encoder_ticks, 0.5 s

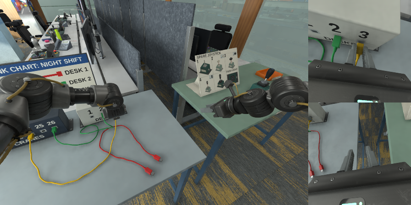R joints 101 66 -106 124 -39 -19 -70, 562 -293 1039, 64 38 -67, 50 -86 0, 33. L joints 93 10 -117 80 -65 -38 1, 704 172 920, 66 24 -71, 35 -94 0, 17. Torso joints 748. Base. Camera 134 -9 1454, 76 -7 -64, -10 -100 0
3201,2798,847,3459,1607,1830,1251,33,3106,2165,720,2959,1303,1619,2062,17,748,0,0,2048

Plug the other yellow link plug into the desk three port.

3200,2796,847,3456,1607,1831,1251,33,3104,2165,716,2931,1325,1626,2030,0,748,0,0,2048
